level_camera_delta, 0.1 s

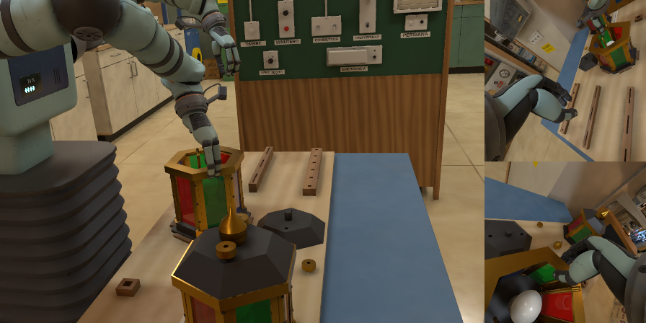R -85 331 843, 3 100 3, 30 2 -95, 16, tips 13 24 104, 17 52 106, 4 53 105. L -58 203 1212, -1 100 -1, -64 0 77, 16, tips 13 -25 104, 18 -54 105, 3 -54 105. Base. Camera 491, -3 35 94, 100 8 0

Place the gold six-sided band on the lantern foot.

R500503500500500500485t502518493i499489495m500495498 L500500500500500500499t500500500i500500500m500500500 B500500500
